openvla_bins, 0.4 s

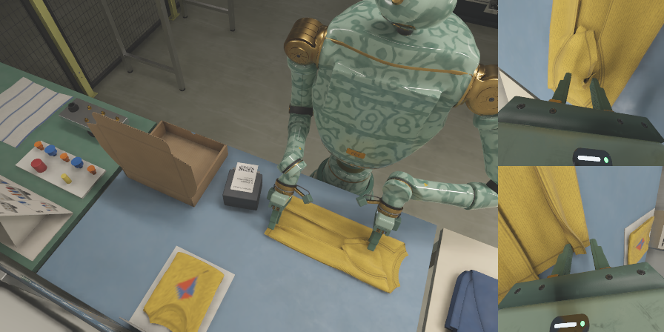R 83 189 1107, -24 91 35, -38 24 -89, 34. L 390 243 1051, -21 87 44, 39 -34 86, 36. Base. Camera 1060, -3 -56 -83

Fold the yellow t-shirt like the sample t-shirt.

130 125 132 158 139 120 79 129 127 131 161 142 118 84 128 128 128
